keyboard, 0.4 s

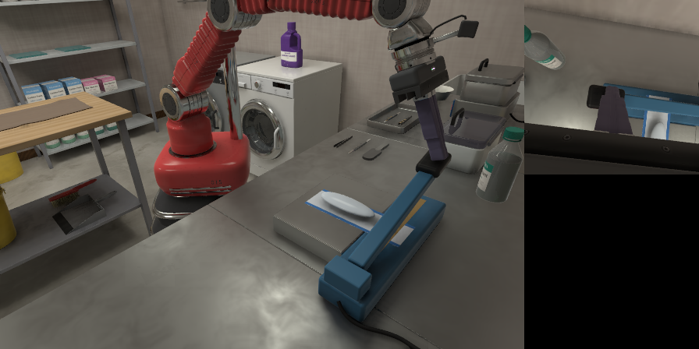R 316 278 536, 30 91 -28, -70 1 -72, 0. Camera 427, -2 50 87, 100 5 0

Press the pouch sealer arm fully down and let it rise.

> d5 f44 w6
